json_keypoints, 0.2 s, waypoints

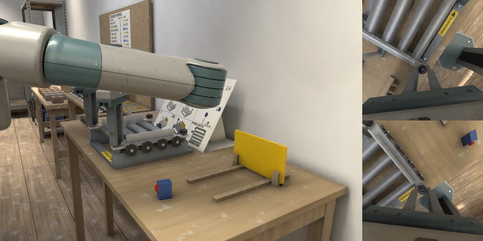R 399 -133 97, 1 0 -100, -83 -56 -1, 29. L 448 144 96, -1 0 -100, -87 -50 0, 27. Base. Camera -27 -907 375, 65 72 -24, 74 -67 1
{"right": {"points": [397.7, -132.3, 216.5, 418.8, -118.9, 96.7, 378.7, -146.2, 96.4]}, "left": {"points": [448.8, 143.5, 216.0, 427.6, 132.3, 96.0, 468.5, 155.7, 95.9]}, "base": [0.0, 0.0, 0.000]}

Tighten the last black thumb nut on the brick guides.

{"right": {"points": [397.5, -132.1, 215.8, 414.9, -121.1, 95.9, 382.0, -143.5, 95.7]}, "left": {"points": [449.6, 142.3, 215.2, 432.0, 132.8, 95.3, 465.7, 152.3, 95.1]}, "base": [-0.1, -0.1, 0.000]}
